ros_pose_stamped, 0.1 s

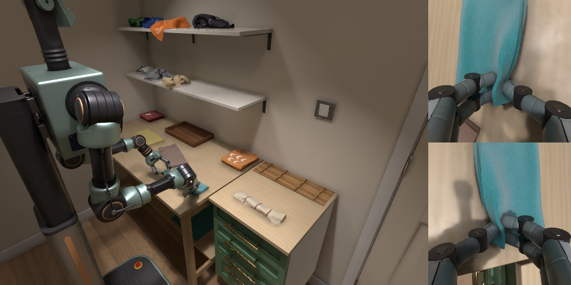R 426 -119 41, 38 41 -83, 91 2 42, 3, tips 0 -10 143, 12 10 145, -12 11 145. L 424 107 40, 40 -40 -83, -91 -2 -42, 6, tips 0 12 144, 12 -11 145, -12 -11 145. Base. Camera -109 -893 816, 59 65 -48, 73 -68 -3
right_pose: {position: {x: 0.4256, y: -0.1193, z: 0.0411}, orientation: {x: 0.637, y: 0.713, z: 0.293, w: 0.003}}
right_gripper: {position: 0.0031}
right_thumb: {thumb_x: 0.0000, thumb_y: -0.0099, thumb_z: 0.1434}
right_index: {index_x: 0.0115, index_y: 0.0096, index_z: 0.1446}
right_middle: {middle_x: -0.0115, middle_y: 0.0111, middle_z: 0.1451}
left_pose: {position: {x: 0.4238, y: 0.1066, z: 0.0397}, orientation: {x: -0.650, y: 0.700, z: -0.294, w: 0.009}}
left_gripper: {position: 0.0061}
left_thumb: {thumb_x: 0.0000, thumb_y: 0.0120, thumb_z: 0.1440}
left_index: {index_x: 0.0115, index_y: -0.0110, index_z: 0.1453}
left_middle: {middle_x: -0.0115, middle_y: -0.0113, middle_z: 0.1453}
base: {forward: 0.0000, left: 0.0000, turn_left: 0.000}

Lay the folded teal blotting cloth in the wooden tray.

right_pose: {position: {x: 0.4344, y: -0.1185, z: 0.0583}, orientation: {x: 0.634, y: 0.713, z: 0.299, w: -0.005}}
right_gripper: {position: 0.0000}
right_thumb: {thumb_x: 0.0000, thumb_y: -0.0041, thumb_z: 0.1410}
right_index: {index_x: 0.0115, index_y: 0.0063, index_z: 0.1436}
right_middle: {middle_x: -0.0115, middle_y: 0.0060, middle_z: 0.1433}
left_pose: {position: {x: 0.4337, y: 0.1060, z: 0.0569}, orientation: {x: -0.649, y: 0.699, z: -0.300, w: 0.001}}
left_gripper: {position: 0.0000}
left_thumb: {thumb_x: 0.0000, thumb_y: 0.0040, thumb_z: 0.1410}
left_index: {index_x: 0.0115, index_y: -0.0065, index_z: 0.1439}
left_middle: {middle_x: -0.0115, middle_y: -0.0065, middle_z: 0.1435}
